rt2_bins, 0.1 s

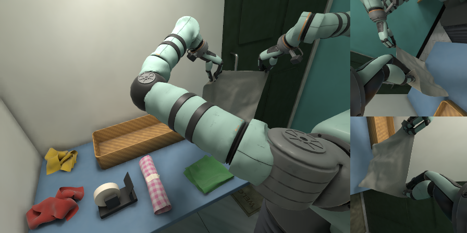R 467 -133 1089, 20 -37 -91, 88 47 0, 0, tips 14 41 103, 18 50 105, 3 42 105. L 530 74 1085, 11 -3 -99, 28 96 0, 0, tips 11 -35 105, 15 -44 106, 3 -44 106. Base. Camera -23 461 1370, 77 -30 -56, -41 -91 -8

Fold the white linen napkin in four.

0 121 128 126 130 129 128 255 128 127 129 129 129 129 128 128 128 122 128 128 129 130 125 255 128 128 128 128 128 128 128 128 128 128 128 128
